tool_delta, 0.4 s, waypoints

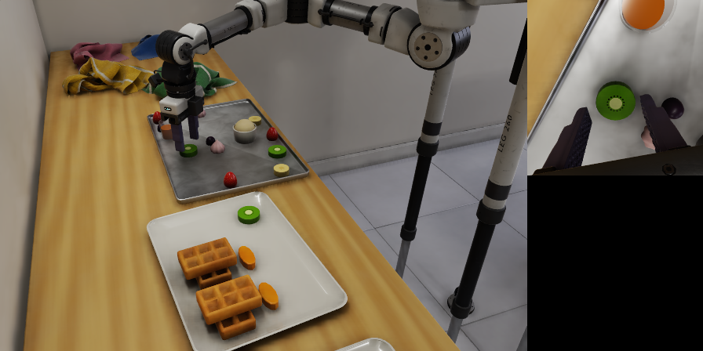R -191 543 986, 0 100 1, 41 -1 91, 53. Base. Camera 583, -1 55 84, 100 2 0

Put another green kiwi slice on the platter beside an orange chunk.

R500498519501500501500 B500500500
